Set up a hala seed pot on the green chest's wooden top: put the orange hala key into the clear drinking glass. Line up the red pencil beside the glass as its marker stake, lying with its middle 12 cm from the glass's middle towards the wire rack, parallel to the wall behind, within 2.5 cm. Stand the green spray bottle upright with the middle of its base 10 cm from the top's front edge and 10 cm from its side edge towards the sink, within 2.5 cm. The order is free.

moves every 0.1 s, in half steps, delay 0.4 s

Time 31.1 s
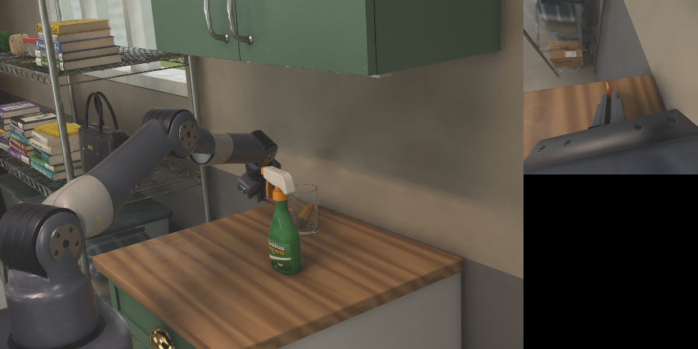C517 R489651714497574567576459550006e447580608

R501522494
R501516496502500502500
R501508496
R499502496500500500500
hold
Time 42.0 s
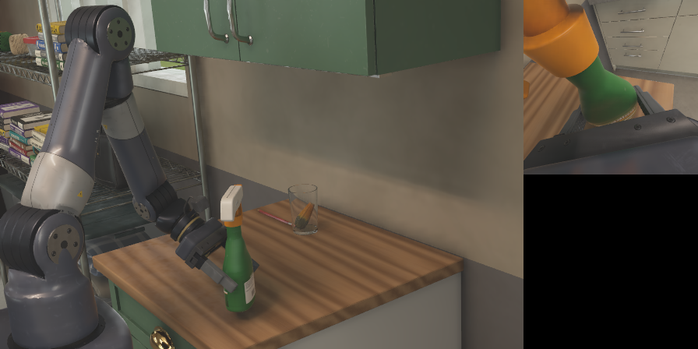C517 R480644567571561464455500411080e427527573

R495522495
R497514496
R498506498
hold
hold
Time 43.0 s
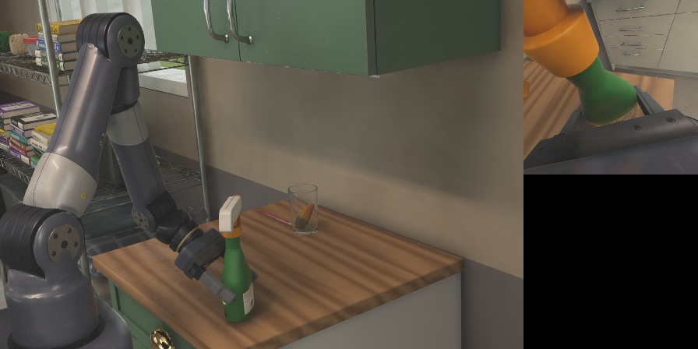C517 R479649567571561464455500411080e430530578

hold
hold
R496494501
R487486505
R476472511
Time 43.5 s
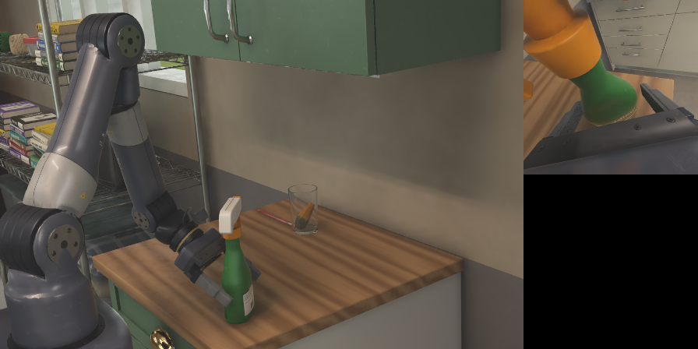C517 R479649567571561464455500411106e430530578

R463458518
R449452521
R439452519
R427458513
R419470503
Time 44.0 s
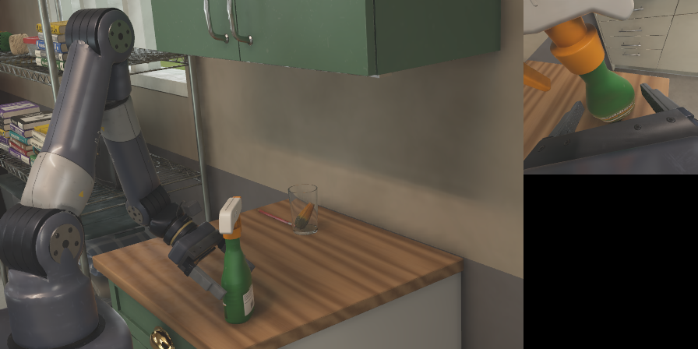C517 R475644569571561464455500411106e426528576

R413480496
R413486494
R421490494
R435492493
R456494495
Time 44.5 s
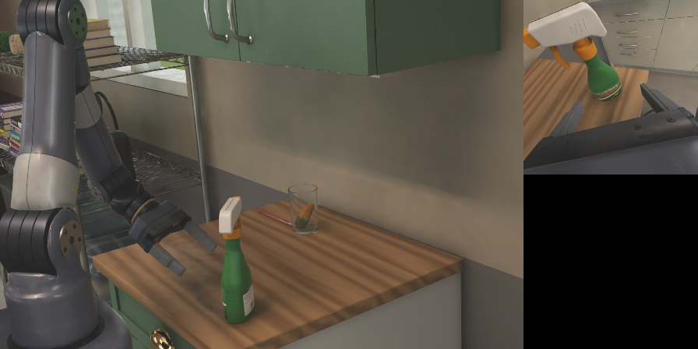C517 R456634572571561464455500411106e409520567

R483498497
hold
hold
hold
hold
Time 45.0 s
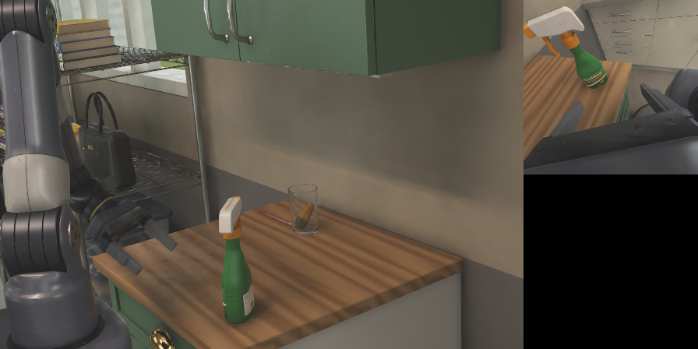C517 R439632571571561464455500411106e398518563

R502500500
hold
hold
hold
hold
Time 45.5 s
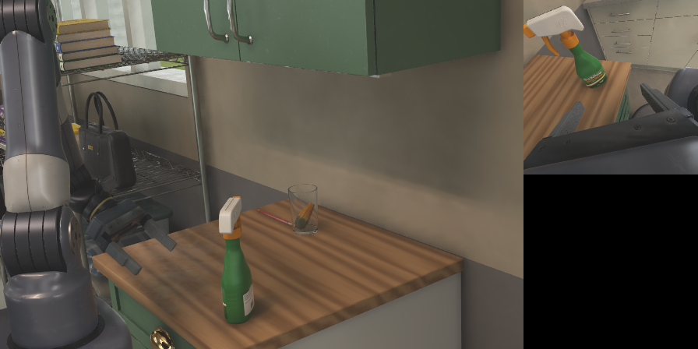C517 R439632571571561464455500411106e398518563

hold
hold
hold
hold
hold
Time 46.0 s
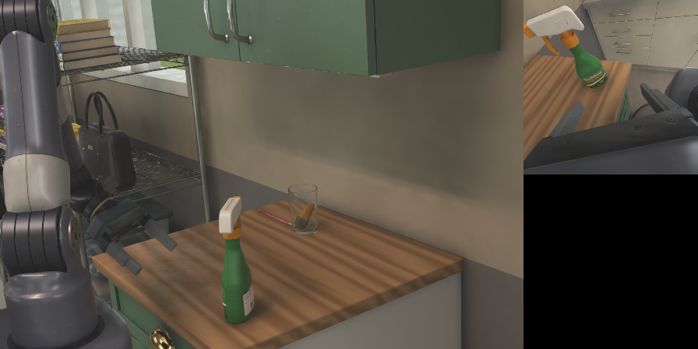C517 R439632571571561464455500411106e398518563

done
